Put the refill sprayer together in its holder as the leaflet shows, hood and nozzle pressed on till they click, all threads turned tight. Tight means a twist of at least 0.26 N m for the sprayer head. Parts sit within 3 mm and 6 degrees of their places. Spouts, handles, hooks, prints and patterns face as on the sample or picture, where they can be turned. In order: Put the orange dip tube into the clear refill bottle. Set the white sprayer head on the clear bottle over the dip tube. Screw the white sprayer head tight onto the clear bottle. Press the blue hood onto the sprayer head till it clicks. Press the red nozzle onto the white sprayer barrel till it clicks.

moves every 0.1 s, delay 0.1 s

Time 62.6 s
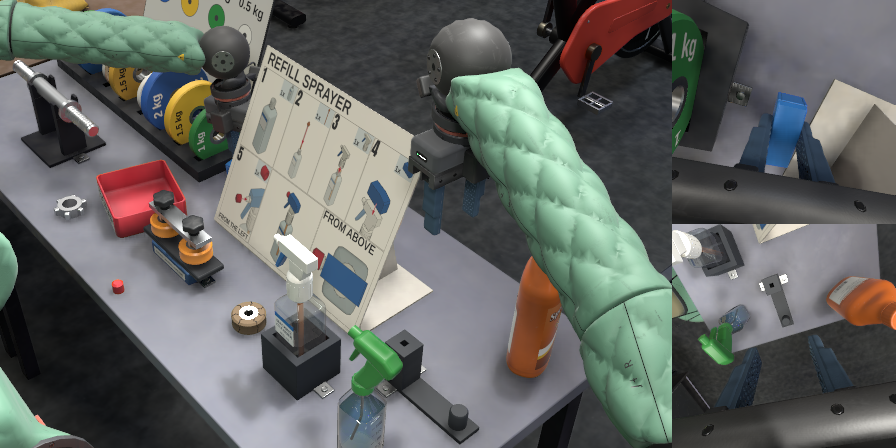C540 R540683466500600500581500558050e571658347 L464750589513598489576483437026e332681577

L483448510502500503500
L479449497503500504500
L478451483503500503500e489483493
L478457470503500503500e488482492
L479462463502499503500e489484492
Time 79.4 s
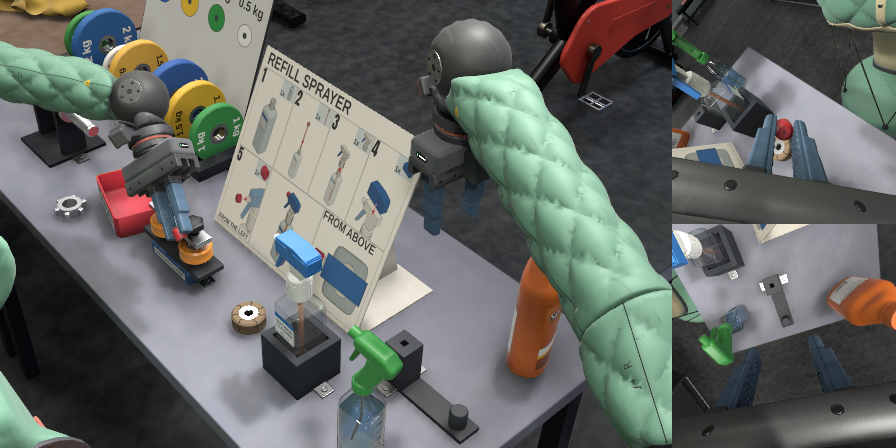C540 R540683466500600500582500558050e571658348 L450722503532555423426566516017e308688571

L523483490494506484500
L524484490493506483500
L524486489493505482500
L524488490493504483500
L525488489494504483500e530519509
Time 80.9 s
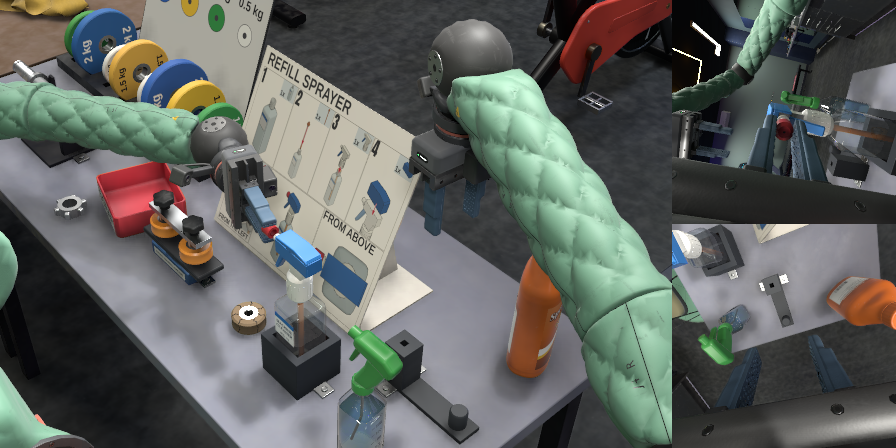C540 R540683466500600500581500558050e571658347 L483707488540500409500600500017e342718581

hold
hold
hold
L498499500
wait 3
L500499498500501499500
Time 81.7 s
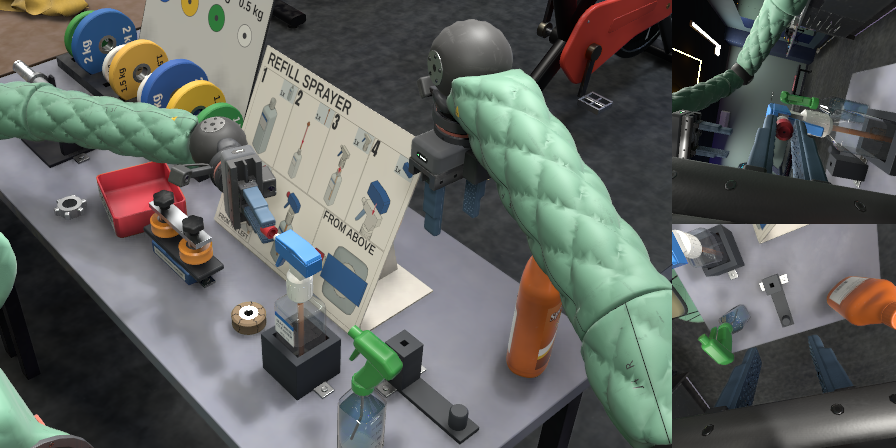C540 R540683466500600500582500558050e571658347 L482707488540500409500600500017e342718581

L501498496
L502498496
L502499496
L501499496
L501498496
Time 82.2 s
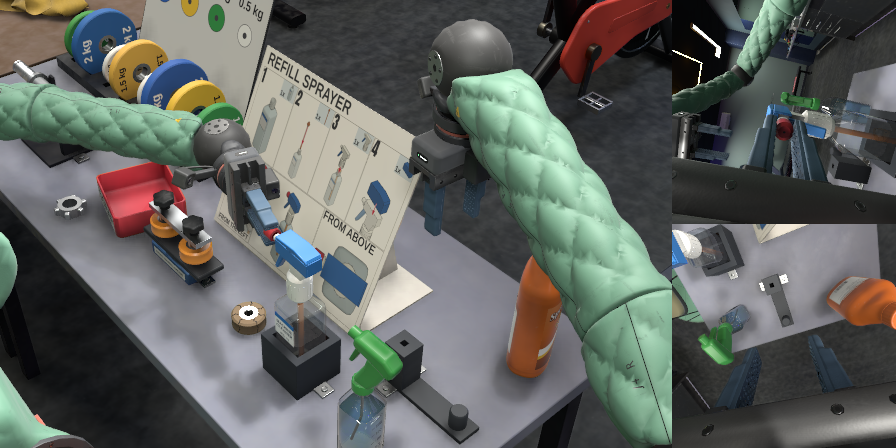C540 R540683466500600500582500558050e571658347 L484707487540500408500600500017e344718581

L502498496
L503498495501500501500
L503498494502500502500
L503498494
L502498495501500501500
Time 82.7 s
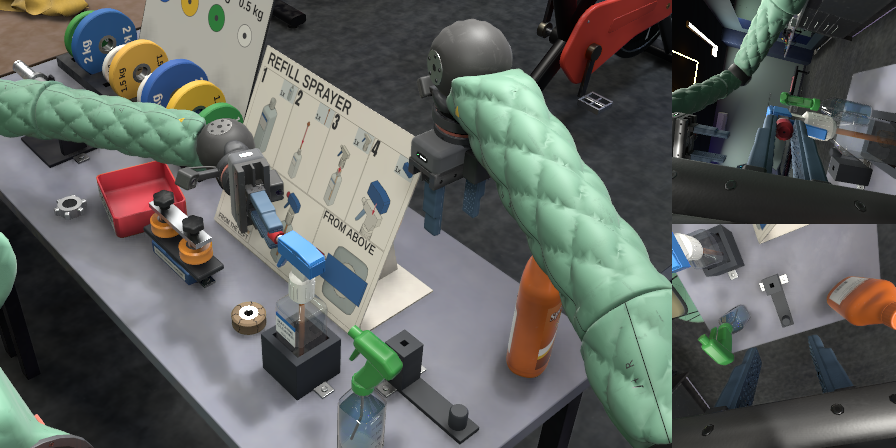C540 R540683466500600500581500558050e571658347 L485707485539502408499600502017e346717581

hold
hold
hold
L503499494e506500501
L505499491
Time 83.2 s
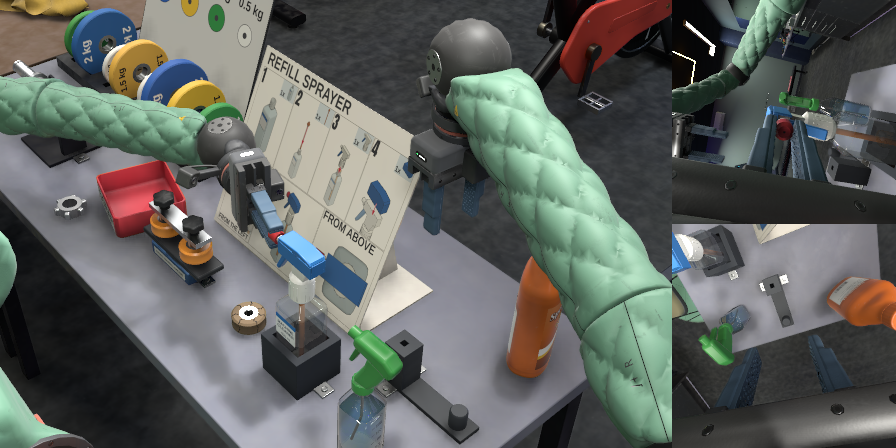C540 R539683466500600500582500558050e571658347 L485707485539503408498600502017e347716581

L506499489
L507499487
L508499484
R501499497 L509499483
L508499484
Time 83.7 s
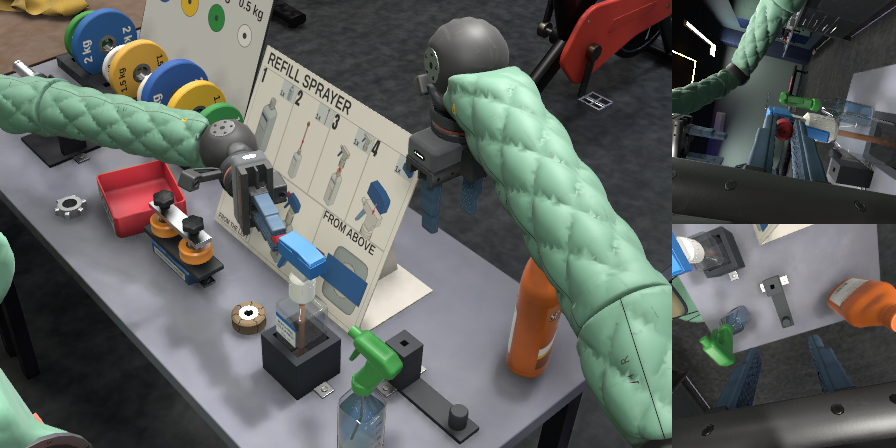C540 R539683467500600500581500558050e571658347 L486707483539503408498600502017e349715581

hold
hold
L503500492500500499500
L500501496499500498500
L498501500498499498500
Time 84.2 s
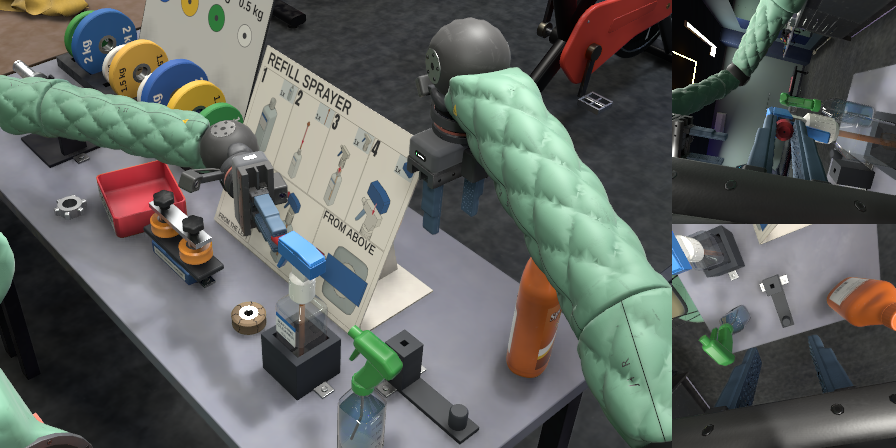C540 R539683466500600500581500558050e571658347 L486707483539502408499600502017e350715581

L496501503
L496501504499500499500
L497501504
L498500501
L500499498
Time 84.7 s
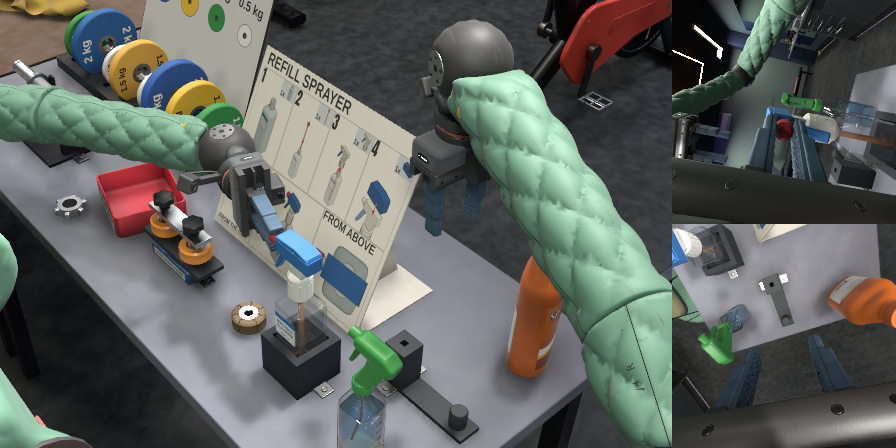C540 R540683466500600500582500558050e571658347 L485707485539499408501600499017e347719581

hold
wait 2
L499499499500500500523
hold
hold
L499499500
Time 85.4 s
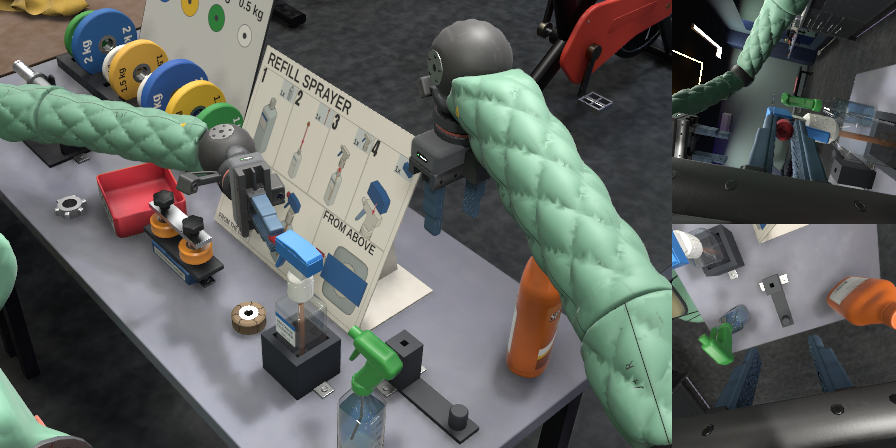C540 R540683466500600500582500558050e571658347 L485707484539500408501600500022e347719581

hold
hold
L497499502
L492499508
L487493514
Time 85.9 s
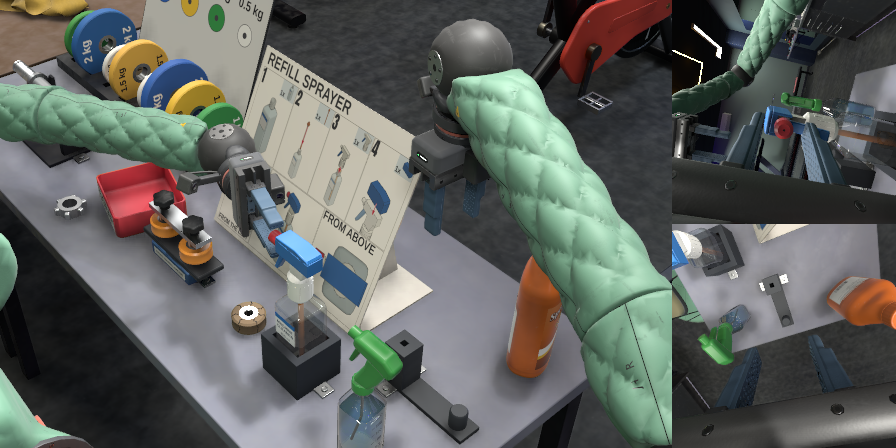C540 R540683466500600500582500558050e571658347 L485707485539500408500600500040e347719581

L485484516
L487474514e486487500
L492465508
L496463503
L498468502
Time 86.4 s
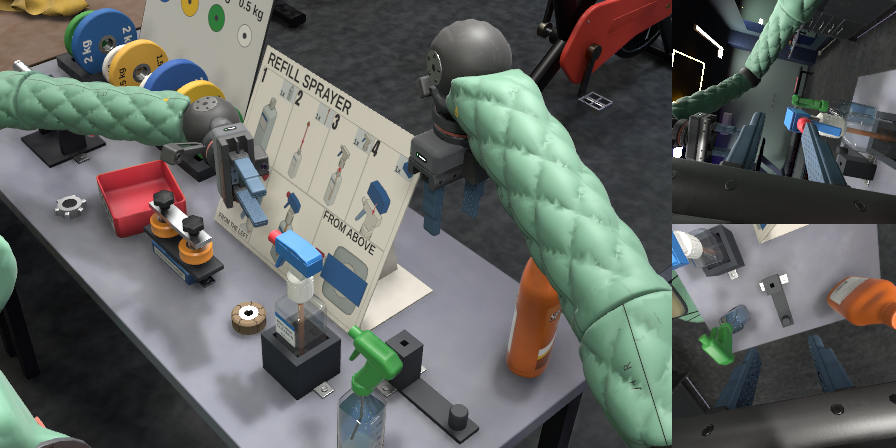C540 R539683466500600500582500558050e570659347 L479698492540500408501600500040e339714581

L498479502
L498490500
hold
hold
L499499500
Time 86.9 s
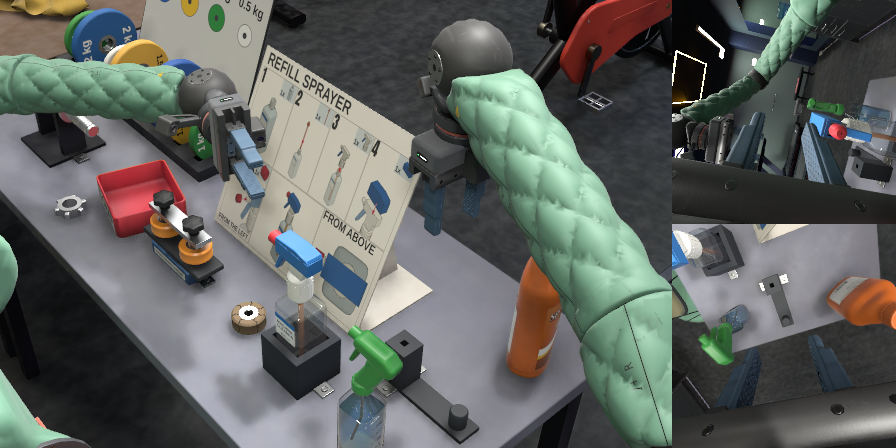C540 R540683466500600500582500558050e570659348 L479689493539500408500600500040e339710581

hold
hold
L499499499
hold
hold
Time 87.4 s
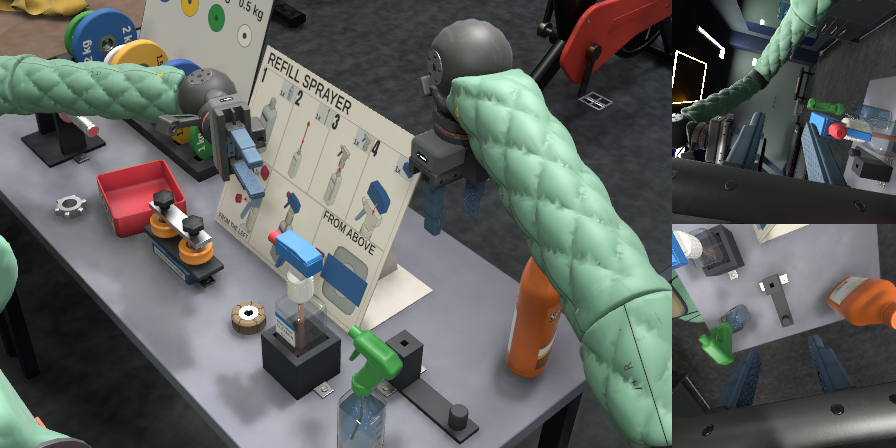C540 R540683466500600500582500558050e570659347 L479689493539500408501600500040e339710581

hold
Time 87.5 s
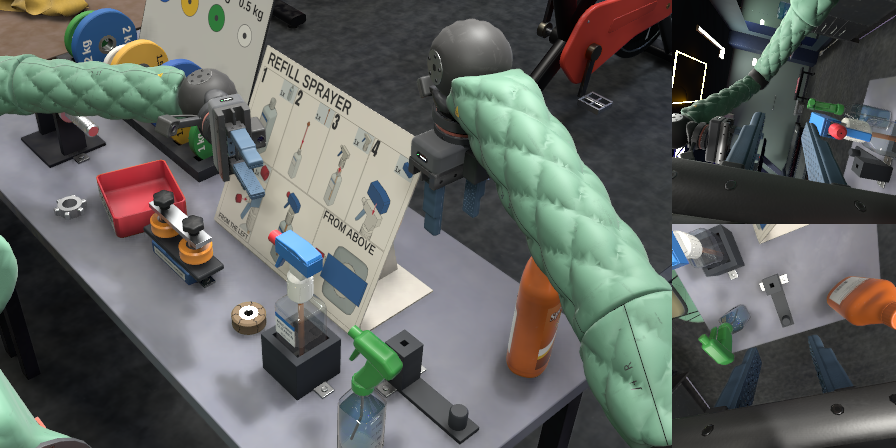C540 R540683466500600500582500558050e570659347 L479689493539500408501600500040e339710581

hold
hold
hold
hold
hold
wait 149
done
